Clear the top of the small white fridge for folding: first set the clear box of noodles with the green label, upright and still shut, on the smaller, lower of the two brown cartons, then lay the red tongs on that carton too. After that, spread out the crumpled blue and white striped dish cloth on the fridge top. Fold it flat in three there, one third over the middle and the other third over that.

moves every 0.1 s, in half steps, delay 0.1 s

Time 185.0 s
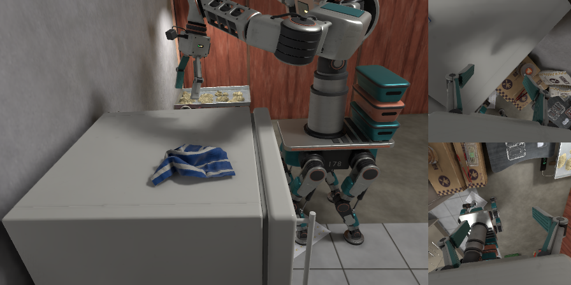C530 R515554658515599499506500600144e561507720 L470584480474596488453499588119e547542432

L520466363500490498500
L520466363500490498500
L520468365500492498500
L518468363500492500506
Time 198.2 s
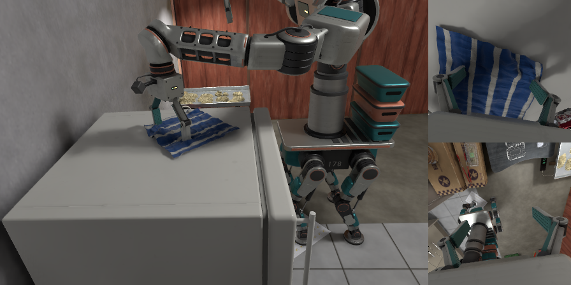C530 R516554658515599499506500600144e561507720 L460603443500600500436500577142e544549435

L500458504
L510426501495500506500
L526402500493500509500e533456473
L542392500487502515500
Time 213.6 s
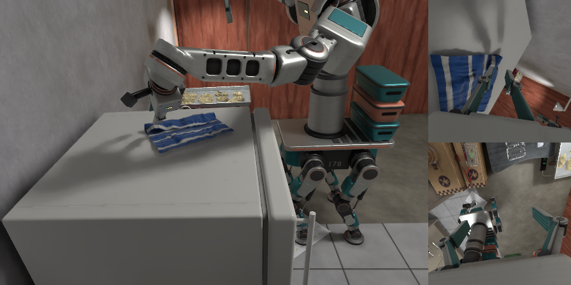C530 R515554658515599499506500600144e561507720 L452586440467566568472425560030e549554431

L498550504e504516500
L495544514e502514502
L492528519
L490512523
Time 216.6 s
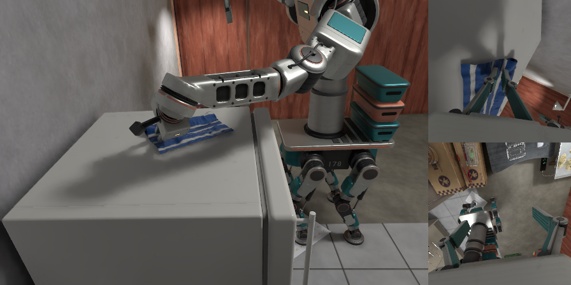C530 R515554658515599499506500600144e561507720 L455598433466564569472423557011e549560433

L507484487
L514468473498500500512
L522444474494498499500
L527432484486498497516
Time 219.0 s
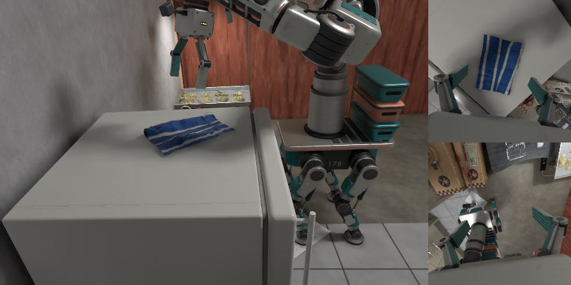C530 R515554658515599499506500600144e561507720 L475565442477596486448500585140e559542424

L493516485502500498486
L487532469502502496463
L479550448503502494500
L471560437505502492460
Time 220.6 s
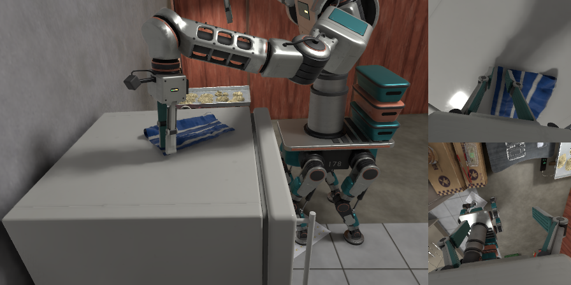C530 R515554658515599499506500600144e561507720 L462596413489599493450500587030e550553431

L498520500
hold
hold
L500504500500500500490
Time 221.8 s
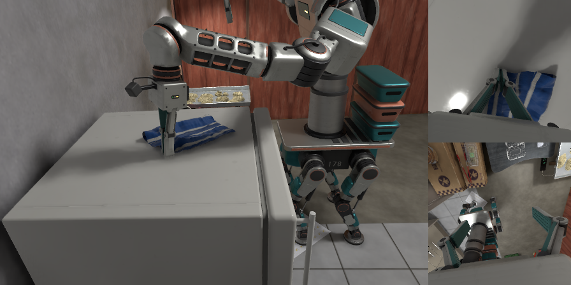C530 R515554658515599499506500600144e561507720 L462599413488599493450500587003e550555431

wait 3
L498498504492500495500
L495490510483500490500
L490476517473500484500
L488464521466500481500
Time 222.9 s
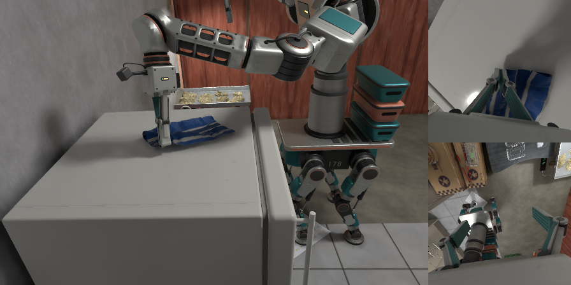C530 R515554658515599499506500600144e561507720 L460594416500596473452524584003e540552438

L474460544458500476500e432462570
L471464552458500476500e435454577
L467472557462500479500e436452585
L464484561466500481500e440462593
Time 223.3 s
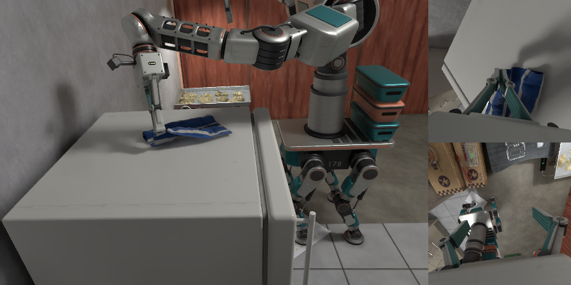C530 R515554658515599499506500600144e561507720 L456586424515584448458553574002e529547449

L462504567473500486500e443484597
L460524571479500490500e449504604
L462544567
L467554557494502497500
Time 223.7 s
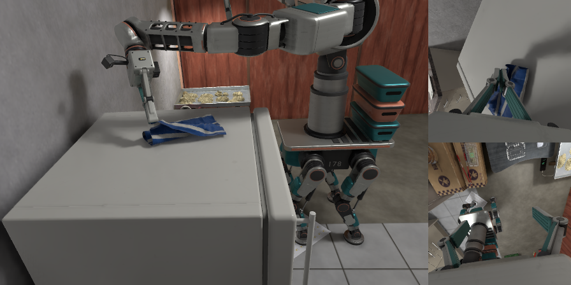C530 R515554658515599499506500600144e561507720 L451585433522573435463567564002e518543466

L479558538
L486554523500502500510
L493540511
hold
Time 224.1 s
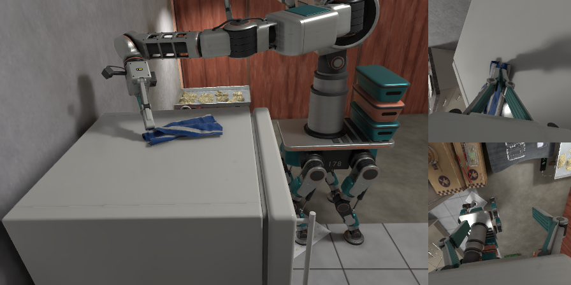C530 R515554658515599499506500600144e561507720 L445595442523570432465571561002e514547477

hold
L500498502500500500514
L495478508
L492460517502500500510
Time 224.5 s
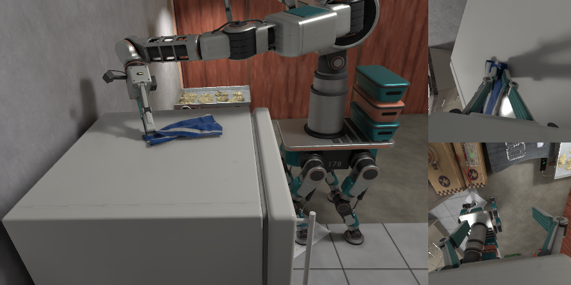C530 R516554658515599499506500600144e561507720 L445597442523570432465571561023e514548478

L505444514508502503500
L527440508514504505509e526456416
L555454493526506506500e556444362
L580472485534506507509e580436341
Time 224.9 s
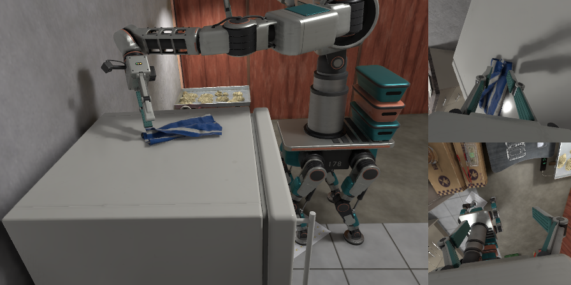C530 R515554658515599499506500600144e561507720 L445589445521572434465568564044e515544475

L598486483541506508500e601440336
L608492482545506508509e616454346
L612492480548508506500
L614490482550508506509
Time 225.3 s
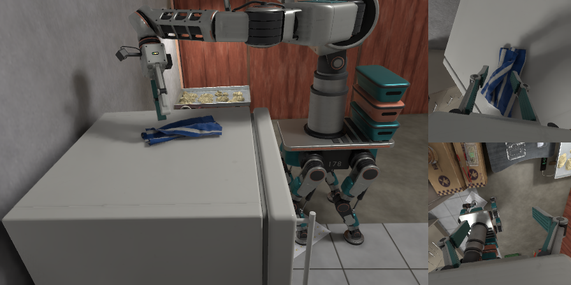C530 R515554658515599499506500600144e561507720 L459585443514585449465552577062e530534448

L612488482549508508500
L610488482547508508509
L608486480547508508500
L606486481545508508505
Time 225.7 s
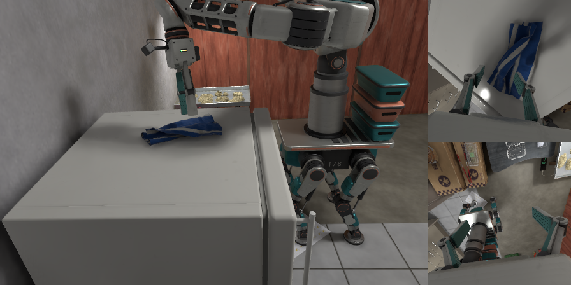C530 R515554658515599499506500600144e561507720 L477583439506596473467528590080e551534429

L592488484541506508500
L575492487534506507500
L549494492
hold
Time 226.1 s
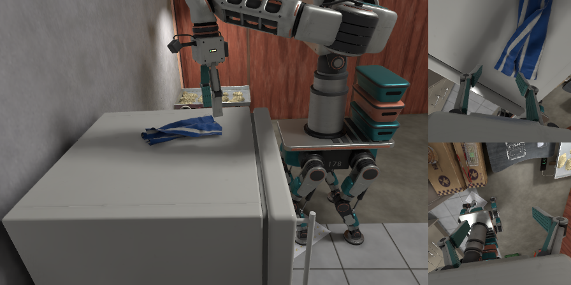C530 R515554658515599499506500600144e561507720 L491581437501600493470507595085e572537419

L508500499504500498500
hold
hold
hold
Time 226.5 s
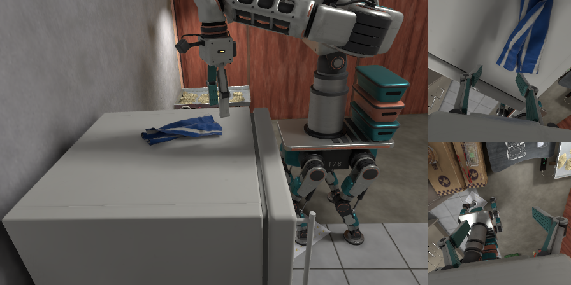C530 R515554658515599499506500600144e561507720 L496581436500600500471500596085e576537418

L496524498500500500473
L493550493500498500460
L491570491500498500460
L489572491500498500460
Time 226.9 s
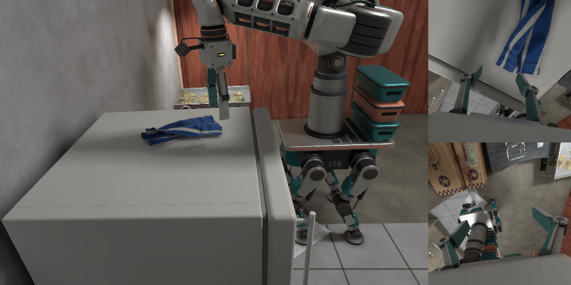C530 R515554658515599499506500600144e561507720 L495584436500600500471500596084e576538418

L493560493500498500465
L496548498
L498540500
L500534500
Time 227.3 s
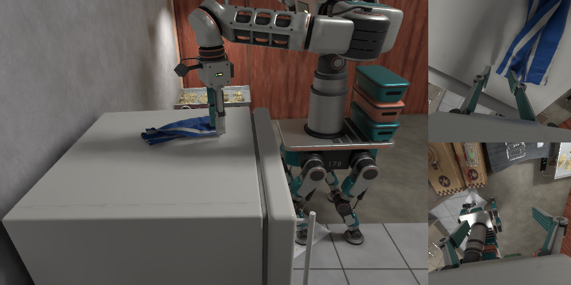C530 R515554658515599499506500600144e561507720 L494595435501600500469500595045e576540418

L500524500
hold
hold
L500504500500500500491
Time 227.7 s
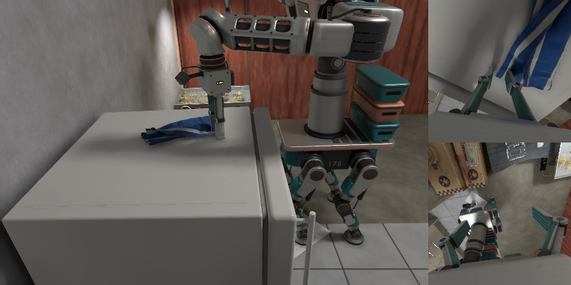C530 R515554658515599499506500600144e561507720 L494599435500600500469500595030e576540418

hold
hold
hold
hold
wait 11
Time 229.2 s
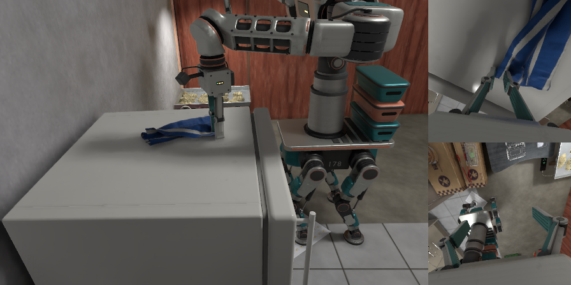C530 R515554658515599499506500600144e561507720 L494599435500600501469499595021e576540418

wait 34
L500504498498500500490
hold
L500506500498500500490
L500506500500500500492
L500506500500500500495
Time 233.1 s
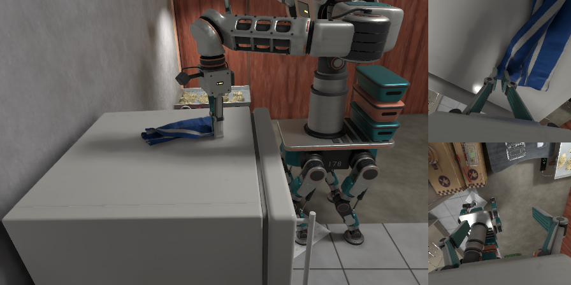C530 R515554658515599499506500600144e561507720 L494599435500600500469500595011e576540418

L500506500500500500495
L500506498
hold
hold
L498498502490500495500
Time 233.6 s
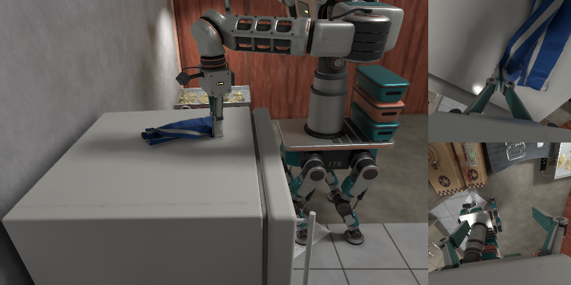C530 R516554658515599499506500600144e561507720 L494599435500600500470500595003e576540417

L497492508483500492500
L495482516469500489500
L494472520461500486500
L492464523455500486500
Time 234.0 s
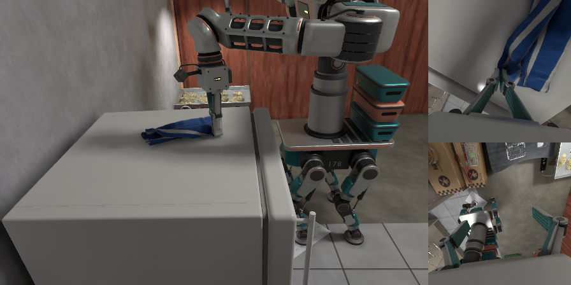C530 R515554658515599499506500600144e561507720 L494598436504599489470511595003e573540419

L492464521453500486500e423474533
L492464523453500486500
L490466523451500486500
L489466531451500486500e415438555
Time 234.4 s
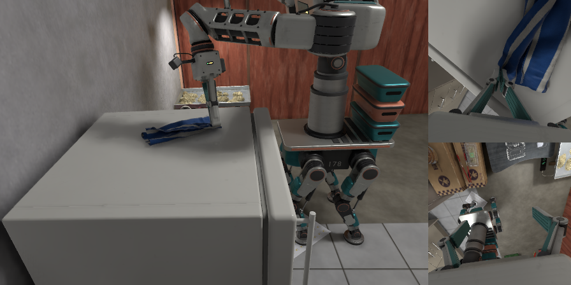C530 R515554658515599499506500600144e561507720 L493592440512593464472538588003e561537423

L486466539451500484500e412414568
L484466543453500484500e408396586
L484468547453500486500e409396600
L483478551457500486500e412410611
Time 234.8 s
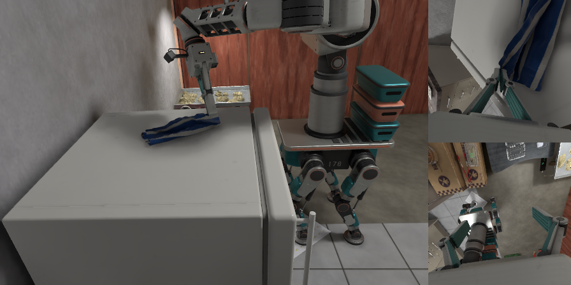C530 R515554658515599499506500600144e561507720 L490586447519578440477563574003e546525434

L483492557461500488500e413436617
L480510568469500491500
L477526576474500494500
L477544572484500495500
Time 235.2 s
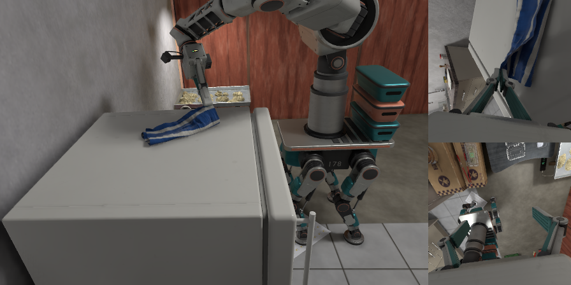C530 R515554658515599499506500600144e561507720 L487585456524562425481579559003e532513452

L481558561
L488562541
L494556524500500500509
L497538512
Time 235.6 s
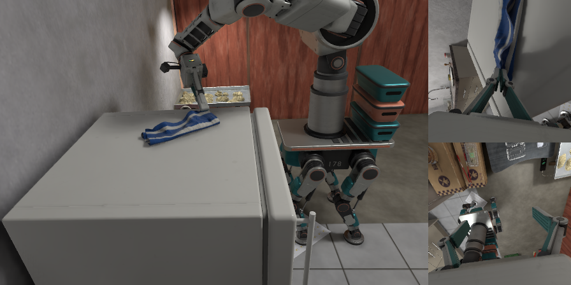C530 R515554658515599499506500600144e561507720 L484593465526557422483582554003e522516466

hold
hold
L500498502502500502515
L497478508
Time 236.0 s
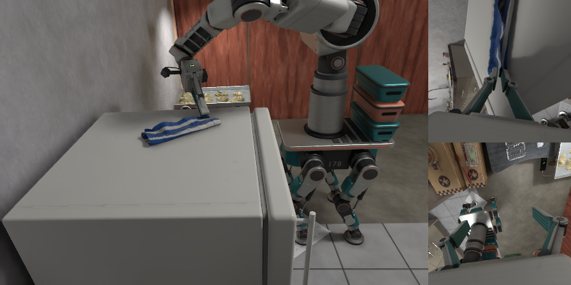C530 R515554658515599499506500600144e561507720 L484598467526557422483582554011e520520467

L495456516502500502514
L487434511506500505500
L484428503513500509516
L483440488522498518500
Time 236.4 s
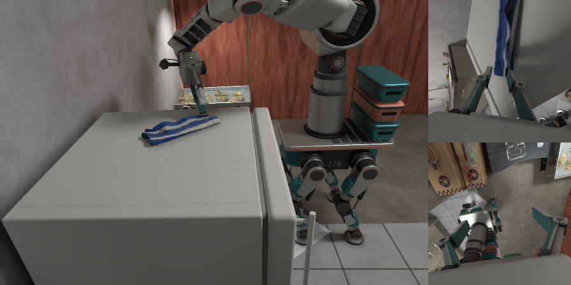C530 R515554658515599499506500600144e561507720 L482590469524559423481581556043e521515468

L484456480530496523518
L482464474536494527500
L478464472538494529518e561520403
L477462468537494531500
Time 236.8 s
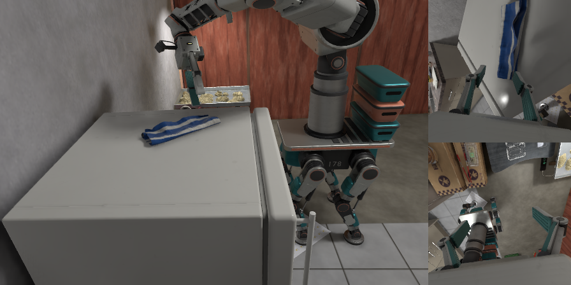C530 R515554658515599499506500600144e561507720 L479582466517574435470567568074e529511457

L479462466537494531518
L477462466537494531500
L479460468538496529518
L477460468538496529500
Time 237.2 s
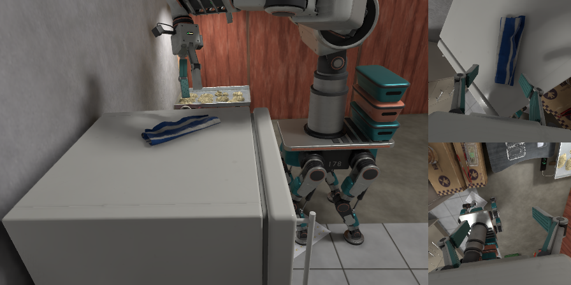C530 R515554658515599499506500600144e561507720 L476576461504588453457544579105e539516442

L477460468538496529518
L477460468537494531500
L479462470536494529512
L480466472532496527500
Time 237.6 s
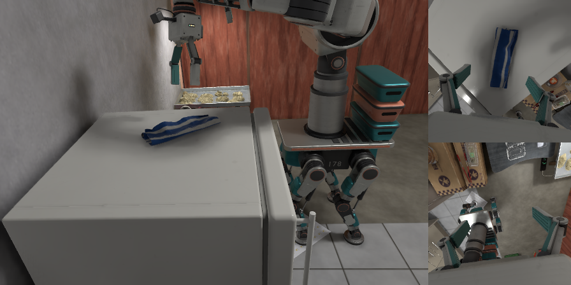C530 R515554658515599499506500600144e561507720 L472569455489596473450518585135e550521432

L484472478524496520500
L489482485515498513500
hold
hold
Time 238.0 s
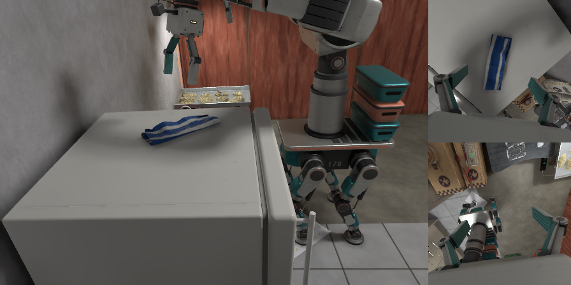C530 R515554658515599499506500600144e561507720 L469565452479597486447501585141e557524427

hold
hold
L490520499505500494468
L478542496507500489460
L461572490512498481460
